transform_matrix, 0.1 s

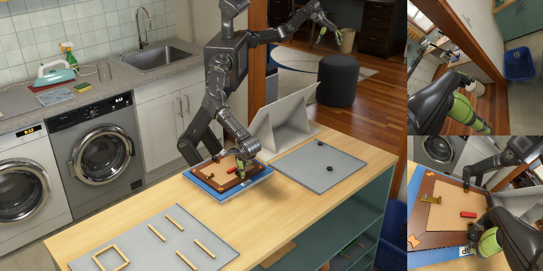R 260 -637 62, 0 0 -100, -47 88 0, 14, tips 15 27 124, 15 67 126, 7 44 64, -10 41 57, -22 42 51. L 508 337 331, 0 0 -100, -100 0 0, 96, tips 15 12 123, 21 -106 124, 4 -106 125, -13 -107 122, -28 -104 102. Base. Camera 629 -1969 1061, -32 80 -50, 94 34 -6
right matrix: -0.885 -0.466 0.001 0.260 -0.466 0.885 -0.001 -0.637 0.000 -0.001 -1.000 0.062; gripper: 0.014; thumb: 0.015 0.027 0.124; index: 0.015 0.067 0.126; middle: 0.007 0.044 0.064; ring: -0.010 0.041 0.057; little: -0.022 0.042 0.051
left matrix: 0.001 -1.000 -0.002 0.508 -1.000 -0.001 0.000 0.337 0.000 0.002 -1.000 0.331; gripper: 0.096; thumb: 0.015 0.012 0.123; index: 0.021 -0.106 0.124; middle: 0.004 -0.106 0.125; ring: -0.013 -0.107 0.122; little: -0.028 -0.104 0.102
base: 0.000 0.000 0.000

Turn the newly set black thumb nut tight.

right matrix: -0.885 -0.466 0.000 0.261 -0.466 0.885 -0.002 -0.636 0.001 -0.002 -1.000 0.062; gripper: 0.013; middle: 0.007 0.043 0.071; ring: -0.010 0.040 0.063; little: -0.022 0.041 0.054
left matrix: 0.000 -1.000 -0.003 0.508 -1.000 0.000 -0.001 0.337 0.001 0.003 -1.000 0.331
